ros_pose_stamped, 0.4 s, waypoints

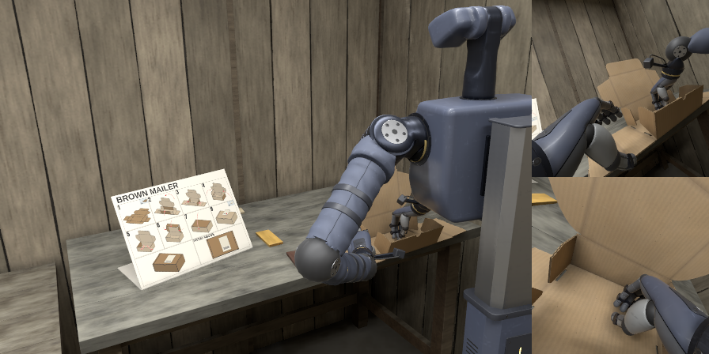R 452 -43 818, 1 16 -99, 99 11 3, 7, tips 15 35 124, 21 59 126, 4 56 124, -12 58 121, -28 61 109. L 299 144 867, 59 -47 -66, -73 5 -68, 70, tips 15 -4 124, 21 -89 125, 4 -89 125, -13 -89 122, -27 -89 109. Base. Camera -893 744 1522, 93 -22 -30, -24 -97 -4
right_pose: {position: {x: 0.4520, y: -0.0430, z: 0.8178}, orientation: {x: -0.665, y: -0.742, z: -0.064, w: 0.052}}
right_gripper: {position: 0.0075}
right_thumb: {thumb_x: 0.0154, thumb_y: 0.0350, thumb_z: 0.1241}
right_index: {index_x: 0.0210, index_y: 0.0586, index_z: 0.1257}
right_middle: {middle_x: 0.0040, middle_y: 0.0564, middle_z: 0.1241}
right_ring: {ring_x: -0.0124, ring_y: 0.0584, ring_z: 0.1214}
right_little: {little_x: -0.0277, little_y: 0.0612, little_z: 0.1093}
left_pose: {position: {x: 0.2995, y: 0.1442, z: 0.8673}, orientation: {x: -0.562, y: 0.718, z: -0.399, w: 0.095}}
left_gripper: {position: 0.0699}
left_thumb: {thumb_x: 0.0149, thumb_y: -0.0040, thumb_z: 0.1242}
left_index: {index_x: 0.0208, index_y: -0.0889, index_z: 0.1253}
left_middle: {middle_x: 0.0038, middle_y: -0.0889, middle_z: 0.1254}
left_ring: {ring_x: -0.0130, ring_y: -0.0894, ring_z: 0.1218}
left_little: {little_x: -0.0267, little_y: -0.0894, little_z: 0.1087}
base: {forward: 0.0000, left: 0.0000, turn_left: 0.000}

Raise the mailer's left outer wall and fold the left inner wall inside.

right_pose: {position: {x: 0.4496, y: -0.0436, z: 0.8018}, orientation: {x: -0.666, y: -0.741, z: -0.057, w: 0.065}}
right_gripper: {position: 0.0176}
right_thumb: {thumb_x: 0.0161, thumb_y: 0.0348, thumb_z: 0.1248}
right_middle: {middle_x: 0.0040, middle_y: 0.0755, middle_z: 0.1321}
right_ring: {ring_x: -0.0133, ring_y: 0.0633, ring_z: 0.1234}
right_little: {little_x: -0.0278, little_y: 0.0612, little_z: 0.1093}
left_pose: {position: {x: 0.2889, y: 0.1547, z: 0.8671}, orientation: {x: -0.498, y: 0.742, z: -0.389, w: 0.223}}
left_thumb: {thumb_x: 0.0150, thumb_y: -0.0046, thumb_z: 0.1239}
left_index: {index_x: 0.0208, index_y: -0.0891, index_z: 0.1253}
left_middle: {middle_x: 0.0045, middle_y: -0.0893, middle_z: 0.1253}
left_ring: {ring_x: -0.0130, ring_y: -0.0896, ring_z: 0.1218}
left_little: {little_x: -0.0274, little_y: -0.0901, little_z: 0.1086}
